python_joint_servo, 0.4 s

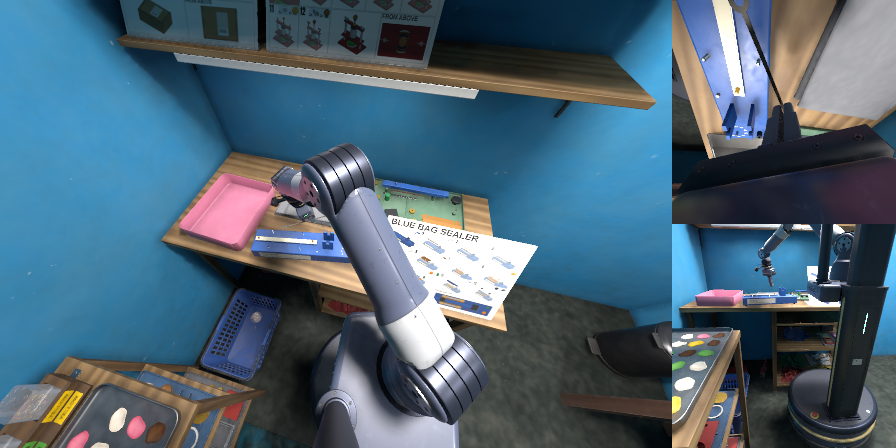R joints -49 62 63 -18 61 116, 468 378 912, 16 -23 -96, 84 54 1, 4. Torso joints 590. Base. Head 14 56. Camera 10 173 1603, 54 13 -83, 24 -97 0
arm.servo_j([-0.854, 1.078, 1.095, -0.312, 1.060, 2.019])
arm.gripper.move(0.004)
torso.move(0.590)
base.move(0.000, 0.000, 0.000)
head.move(0.245, 0.977)

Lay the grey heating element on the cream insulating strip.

arm.servo_j([-1.007, 1.133, 0.942, -0.198, 1.261, 2.437])
arm.gripper.move(0.006)
